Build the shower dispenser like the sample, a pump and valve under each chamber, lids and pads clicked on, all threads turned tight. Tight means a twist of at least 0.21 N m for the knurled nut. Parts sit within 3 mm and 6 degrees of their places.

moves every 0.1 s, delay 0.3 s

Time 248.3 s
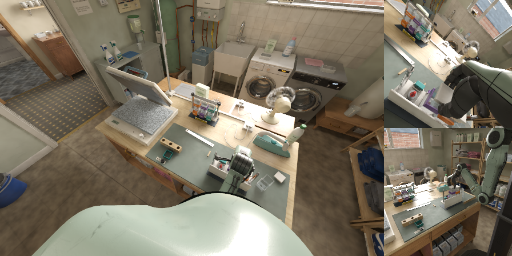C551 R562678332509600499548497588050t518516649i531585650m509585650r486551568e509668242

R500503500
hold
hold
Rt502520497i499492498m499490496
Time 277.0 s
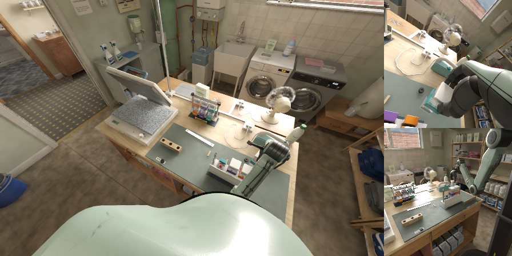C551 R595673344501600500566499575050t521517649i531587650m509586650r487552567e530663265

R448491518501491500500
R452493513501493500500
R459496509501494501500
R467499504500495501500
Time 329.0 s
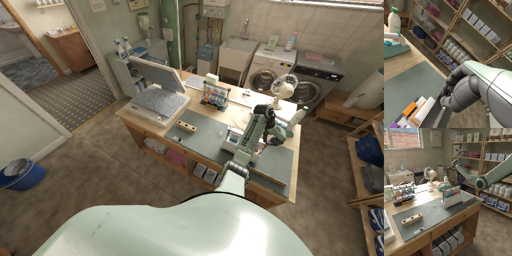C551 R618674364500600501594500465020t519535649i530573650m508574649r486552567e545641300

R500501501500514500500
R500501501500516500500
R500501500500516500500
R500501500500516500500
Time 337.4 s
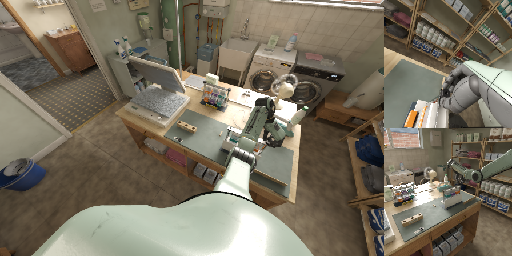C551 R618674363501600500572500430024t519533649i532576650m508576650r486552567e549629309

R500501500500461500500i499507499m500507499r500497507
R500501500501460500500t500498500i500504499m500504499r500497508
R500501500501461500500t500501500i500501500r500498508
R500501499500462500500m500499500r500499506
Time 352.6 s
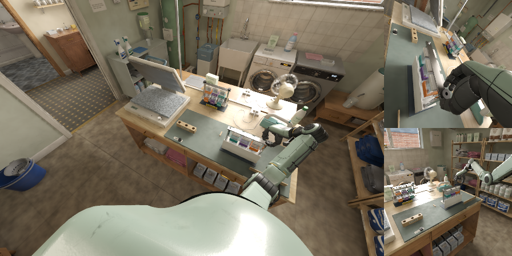C551 R618674364501600501459500591033t520530648i531582650m508583650r487548579e568635287

R500500499499476500500
R500499500500479500500
R499499501500484500500
R500499500500492500500
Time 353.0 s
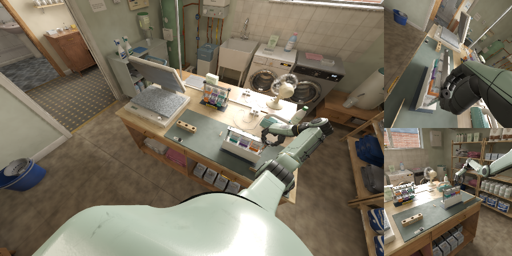C551 R618674363500600500427500568033t520530648i531582650m508583650r487548579e576620294

hold
hold
R499500500
hold
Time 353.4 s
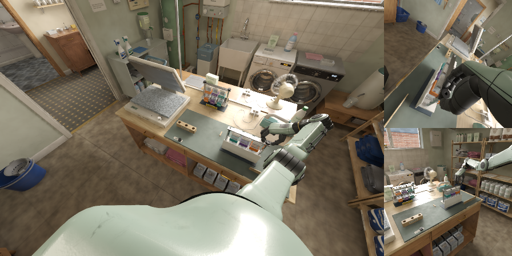C551 R618674363499600500418499557033t520530648i531582650m508583650r487548579e579612297

hold
R500500500500501500500t500501500i500498500m500497499
R500500500500502500500t500503500i500496500m500494499
R500501500500503500500i500496500m500495500
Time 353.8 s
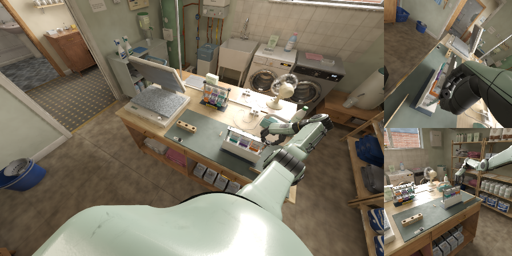C551 R618674363499600500418499557033t520530648i531582650m508583650r487548579e579613297

R500500500500504500500t500498500i500496500m500496500
R500500500500511500500i500496500m500496500
R500500500500519500500i500496500m500495500
R499500500500523500500i500496500m500496500
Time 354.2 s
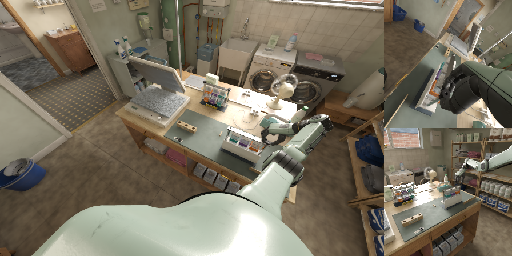C551 R618674364499600500420499560027t519531648i531578650m508577650r487548579e578615296

R500500499500524500500t500501500i500500499m500500499
R501501499500527500500t500506499i500498499m500498498r500500499
R501501499500531500500t501513498i499496499m500495498r500500496
R500500499500534500500t501517496i499493498m499492497
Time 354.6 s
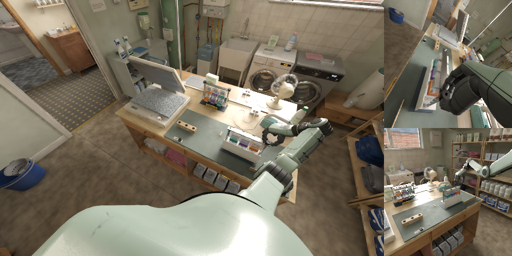C551 R618674364500600500440500580026t519529648i531574650m508574650r487548579e574625291

R500500500500536500500t502514497i499493498r500500496
R500500500500538499500t502515497i499491498m499490497r500500497
R499500500500538499500r500500497
R499500500500538500500t502515496r500501497
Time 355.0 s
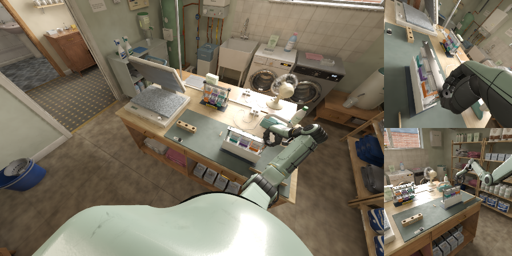C551 R618674363499600500492500600021t519534648i531574649m508574649r487549575e562642283

R500501500500538500500r500501497
R499501500500537500500
R499501500500537500500m500491496r500501497
R499501500499537500500
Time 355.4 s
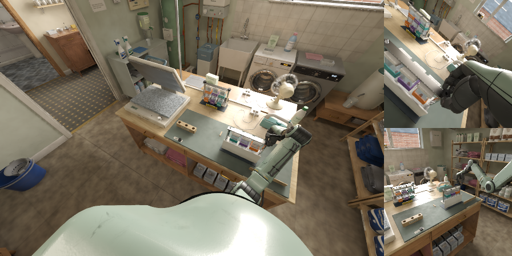C551 R618674363499600501548500588021t519534648i531573650m507573650r487549571e550650280

R499501500499537500500
R499501500499537500500i498491497r500502499
R499501500499538500500
R499501501498539500500
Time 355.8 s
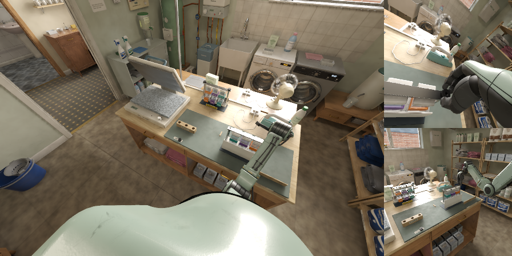C551 R618674363500600502588499548020t519534648i531573650m508573650r486550568e544652283

R498501501498539500500
R498501501499540500500
R498501501499540501500
R498500501499537501500
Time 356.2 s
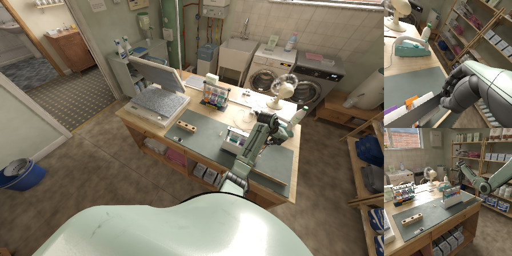C551 R618674363501600501600499491021t519534648i531573650m508573650r486552568e543646293

R498500501499534501500
R499500501499532501500
R498500501499522501500
hold
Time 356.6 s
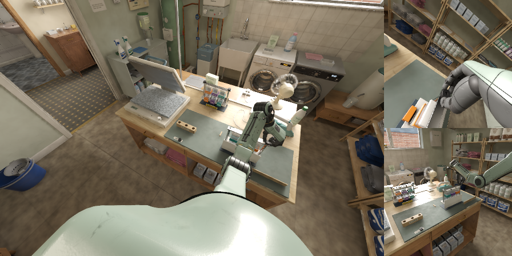C551 R618674363502600501579499439021t519534648i531573650m508573650r486552568e547634306

hold
Rt503513497i499493498m500492497
R499500501499497501500t501505499i499497499m500497499
R499500501499496501500t499500500i499500500m500501500
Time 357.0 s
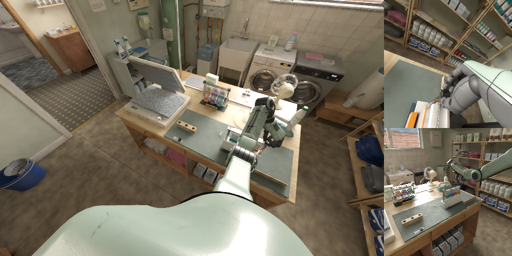C551 R618674363502600500566499425021t519534648i531573650m508573650r486552568e549628310

R499499501500495501500t499500500i500501500
R499500501500485501500t500499500
R499500501500473501500i500500499m500500499
R499500500500467501500t500497500i500501500m500502500
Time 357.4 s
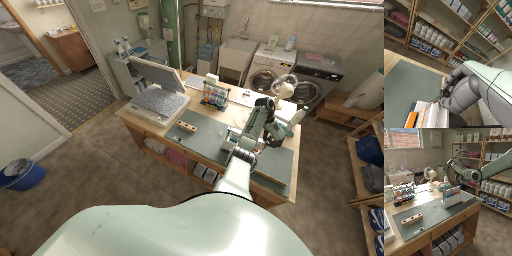C551 R618674363501600500569499428024t519533648i531575650m508575650r486552568e549629309

R499500500500464500500t500496500i500506500m500506500r500499502
R500500501500462500500t500497500i500507499m500508499r500497507
R500501500500461500500t501499500i500506499m500505499r500497508
R500501499500461500500t501501500i500502500m500501500r500498508
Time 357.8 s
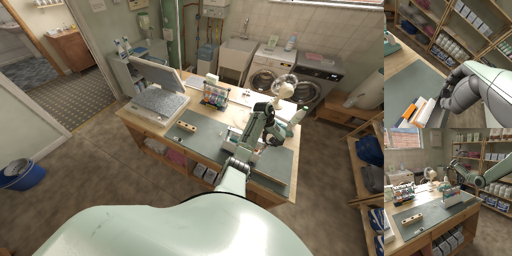C551 R618674363500600500592500461027t519531648i531577650m508577650r486552568e545638303

R500501499501461500500r500499505
R500500499501462500500
R500501500501462500500i500499500r500500502
R500501500500462501500
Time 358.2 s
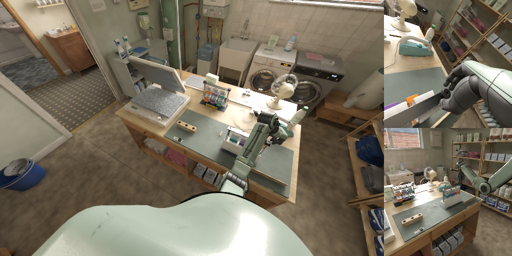C551 R618674364501600500596500527034t519530648i531583650m508583650r487548578e542650288

R501501500500463501500
R501500500501463501500
R501501500501463501500
R500500500500463501500
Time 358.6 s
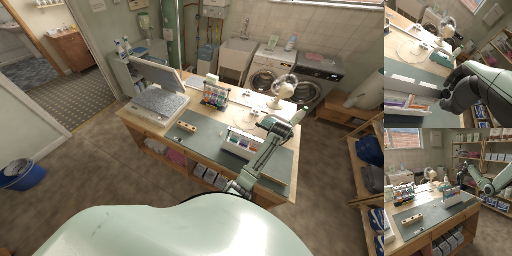C551 R618674363501600500566499575034t519530648i531582650m508582650r487548580e547652281

R500501500500463501500
R500500500500462502500
R500500500499462502500
R501500499500461501500
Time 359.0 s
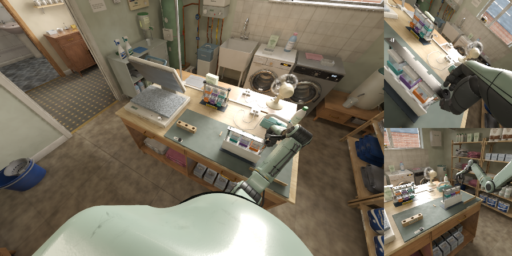C551 R618674364501600501515499599034t519530648i531582650m508582650r487548580e556647281

R500500499500464501500
R500499500500469501500
R499499500500473501500
R500499500499475501500
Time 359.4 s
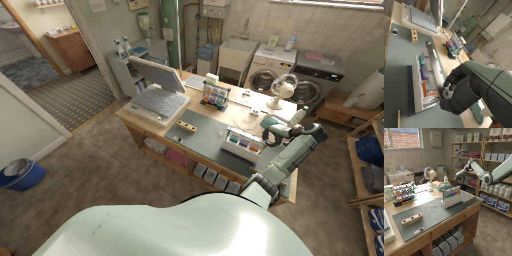C551 R618674363500600501459500591034t519530648i531582650m508582650r487548580e568635286

R500500500499476500500
R500500500500479500500
R500500500500484500500
R500498500500492500500
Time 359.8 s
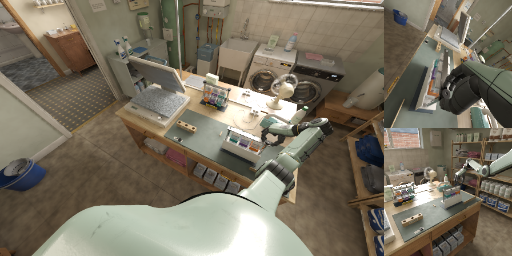C551 R618674364500600500427500568034t519530648i531582650m508582650r487548580e576620294

hold
R499500499
hold
hold
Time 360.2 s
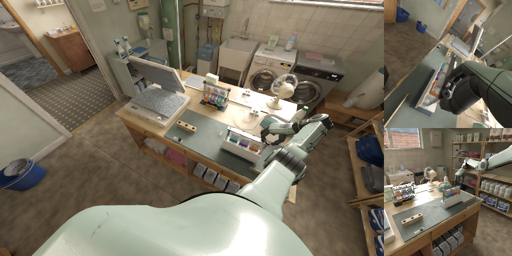C551 R618674363499600500417499556034t520530648i531582650m508582650r487548580e579612297

R500501500500501500500t500502500i500498500m500497500
R500501500500502500500t500504500i500496500m500495500
R500501500500503500500i500496500
R500500500500504500500t500499500i500496500m500495500
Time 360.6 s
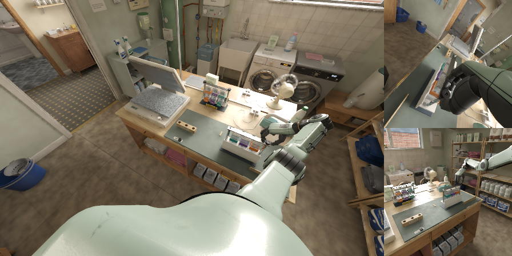C551 R618674363499600500418499557033t520530648i531582650m508582650r487548580e579613297

R500500500500511500500i500496500m500495500
R500500500500519500500i500495500m500495500
R499500500500523500500i500495500m501500500
R500500499500524500500i499500500m500499499
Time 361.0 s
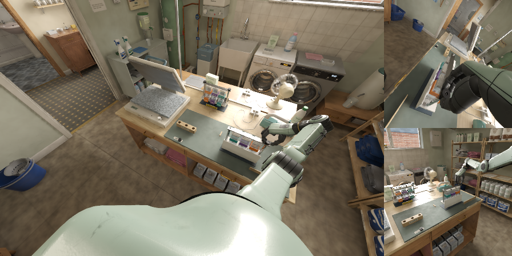C551 R618674363499600500424499565026t519531648i531576650m508575650r487548580e577618295

R501500499500527500500t501507499i499499499m500496498r500500499
R501500500500532500500t501513497i499495498m499492497r500500496
R500501500500534500500t501518496i499492498m500490497
R499500500500536499500t501516496i499492498r500500496
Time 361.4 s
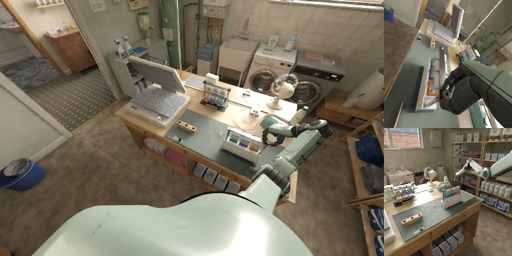C551 R618674363499600500453500588024t520531648i531575650m508575650r487548580e570632288

R499500500500538499500t502516496i499492498m500491497r500500497
R499501500500538500500m499490496r500500497
R499501500500538500500r500501497
R499501500500538500500r500501497
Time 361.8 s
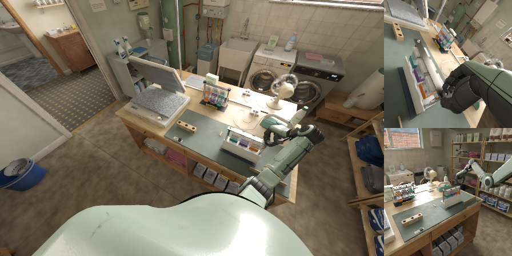C551 R618674363500600500499500600021t519534648i531573650m509574650r487549575e561642283

R499501499500537500500
R499501500499537500500r500501497
R499501500499537499500
R499501500499537499500
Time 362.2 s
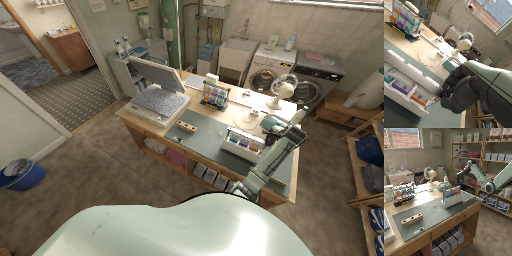C551 R618674363499600501560499580021t519534648i531573650m508574650r487550571e548651280

R499501500499537500500i498492497r500501498
R499501500499538501500
R499501500498539500500
R498500500498539500500
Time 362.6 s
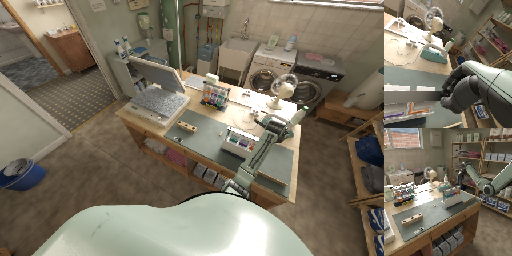C551 R618674363500600502594499535021t519534648i531573650m508574650r487551568e543651285

R498500500499540500500
R499501501499540501500
R499500501499538501500
R498500501499535501500
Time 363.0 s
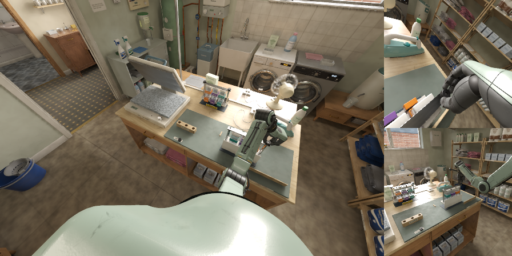C551 R618674363501600501597499476021t519534648i531573650m508573650r487551567e543644296

R498500501499532501500
R498500501498521501500
hold
hold
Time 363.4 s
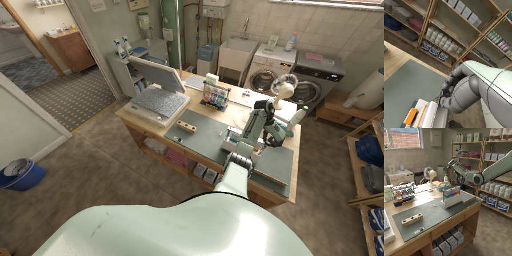C551 R618674363501600501571500430021t519534648i531573649m508574650r487551567e549631309

R499500500500499501500t503513497i499493498m500492497
R499500501500498501500t501506499i499497499m500497499
R499499501500497501500t499500500i500501500m500501500
R499499501500495500500t499499500
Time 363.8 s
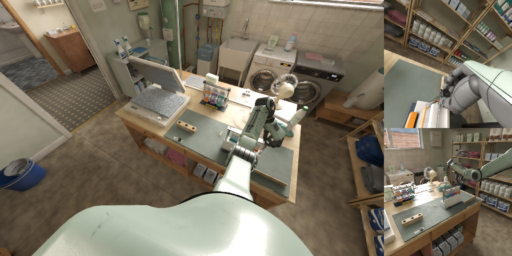C551 R618674363501600500566499425021t519534648i531573650m508573650r487551567e550628311

R499499501499484500500
R499499500499473500500t500499500i500500499m500500499
R499499500500468500500t500498500i500501500m500502500
R499500500500465500500t500496500i500504500m500504500
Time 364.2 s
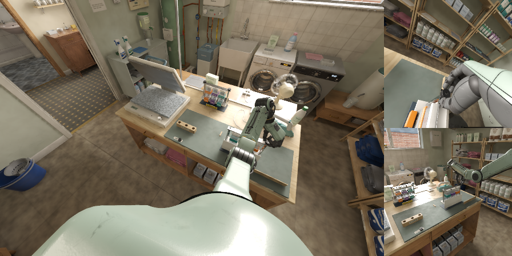C551 R618674363501600500572499430024t519532648i531576650m508576650r487551567e549629309

R500500500500461500500m500504500
R500501500500460501500t500499500i500503500r500499501
R500501500501461500500i500503500m500503500r500498506
R500501500501461500500t500501500r500498509
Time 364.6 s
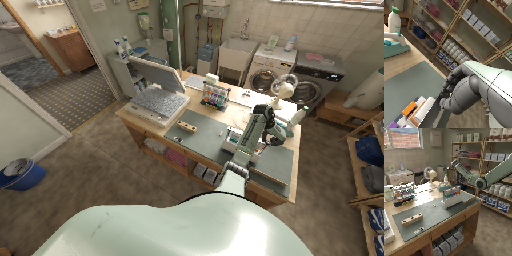C551 R618674363501600500598499482031t519529648i531579650m508579650r487551567e543644296

R500501499500462500500r500499509
R500500499500462501500r500499506
R500501500501463501500
R501501500501463501500r500500502
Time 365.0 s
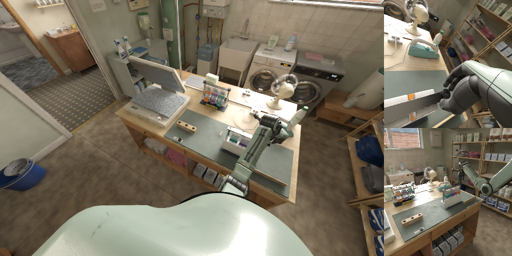C551 R618674363501600500591499540034t519530648i531582650m508582650r487549576e543651285

R501501500500463501500
R500500500500463501500
R500501500500462501500
R500501500500462501500
